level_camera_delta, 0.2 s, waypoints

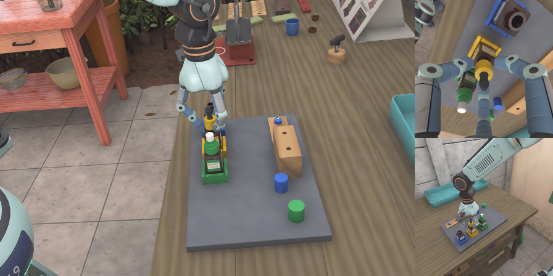R -55 498 716, 0 100 0, 100 0 0, 35, tips 0 -25 147, 22 13 147, -22 12 147. Camera 1423, -7 60 79, 99 12 0

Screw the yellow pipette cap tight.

R501500500500445500501t500500500i500500500m500500500
